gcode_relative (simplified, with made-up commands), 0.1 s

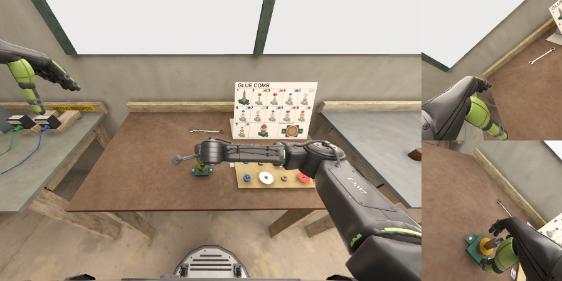R 459 42 56, 2 0 -100, 96 27 2, 62, tips 15 8 124, 24 85 126, 6 85 125, -10 40 65, -21 39 59. L 434 392 381, 0 0 -100, -100 0 0, 96, tips 15 12 123, 21 -106 124, 4 -106 125, -13 -107 122, -28 -104 102. Base. Head 0 46. Camera 104 3 562, 69 0 -72, 0 -100 0

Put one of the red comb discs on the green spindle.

T1 G91 G1 X0.1 Y0.0 Z15.2 A0.0 B0.0 C0.0 S62.4
